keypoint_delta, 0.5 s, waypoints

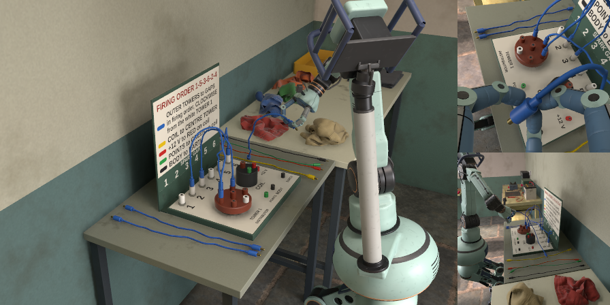R 213 758 1650, -62 69 -38, -33 21 92, 12, tips 0 -19 132, 8 6 132, -12 7 130. Base. Camera 1048, 0 47 89, 100 0 0

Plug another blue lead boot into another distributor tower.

R404588441466447489466435465t500507496i497494497m501498499 B500500500
